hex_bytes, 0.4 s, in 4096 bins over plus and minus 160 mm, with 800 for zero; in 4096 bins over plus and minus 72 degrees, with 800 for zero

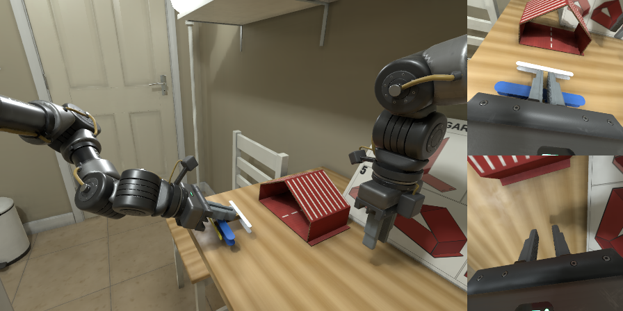R 271 306 349, 0 100 0, 88 0 48, 26. L -10 326 451, 81 47 36, 40 0 -92, 9. Camera 374, 0 37 93, 100 -1 0

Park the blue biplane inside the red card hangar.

800800800800800800C339498D1B448568067D1FF0
